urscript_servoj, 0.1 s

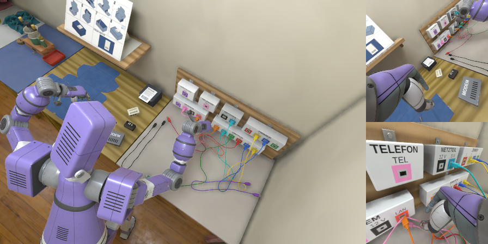R joints 62 31 2 93 6 -86 73, 629 -430 123, 47 17 -87, 34 -94 0, 11, tips 15 28 124, 15 66 125, 6 43 74, -10 40 66. L joints 84 59 -22 122 82 -94 15, 459 220 264, 0 -1 -100, -82 57 -1, 15, tips 15 -25 124, 15 -68 125, 6 -43 75, -10 -40 67. Torso joints 387. Base. Camera -63 -382 1251, 51 5 -86, 27 -96 10
servoj([1.0779, 0.5428, 0.0271, 1.6168, 0.0989, -1.4979, 1.2759]) # right
rq_move(225) # right
set_thumb([0.015, 0.028, 0.124]) # right
set_index([0.015, 0.066, 0.125]) # right
set_middle([0.006, 0.043, 0.074]) # right
set_ring([-0.010, 0.040, 0.066]) # right
servoj([1.4645, 1.0222, -0.3782, 2.1332, 1.4378, -1.6452, 0.2561]) # left
rq_move(214) # left
set_thumb([0.015, -0.025, 0.124]) # left
set_index([0.015, -0.068, 0.125]) # left
set_middle([0.006, -0.043, 0.075]) # left
set_ring([-0.010, -0.040, 0.067]) # left
set_torso([0.387])
set_base([0.000, 0.000, 0.0000])

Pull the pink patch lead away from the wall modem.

servoj([1.0639, 0.5511, 0.0380, 1.6157, 0.1183, -1.4797, 1.2599]) # right
rq_move(224) # right
rq_move(213) # left
set_thumb([0.015, -0.025, 0.125]) # left
set_index([0.016, -0.068, 0.126]) # left
set_middle([0.006, -0.043, 0.074]) # left
set_base([0.000, 0.000, -0.0006])
